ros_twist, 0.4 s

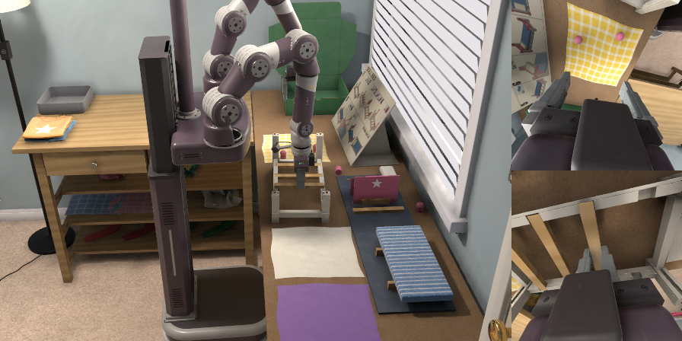R 319 -95 826, 1 0 -100, -11 -99 0, 19. L 362 286 993, 0 -1 -100, -100 -1 0, 94. Base. Camera 50 -1794 1876, 6 86 -50, 100 -8 -2

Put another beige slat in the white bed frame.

right_twist: {linear: {x: 0.000, y: 0.001, z: -0.010}, angular: {x: 0.00, y: 0.00, z: 0.00}}
right_gripper: {position: 0.000}
left_twist: {linear: {x: 0.000, y: 0.000, z: 0.000}, angular: {x: 0.00, y: 0.00, z: 0.00}}
left_gripper: {position: 0.094}
cmd_vel: {linear: {x: 0.000, y: 0.000}, angular: {z: 0.000}}
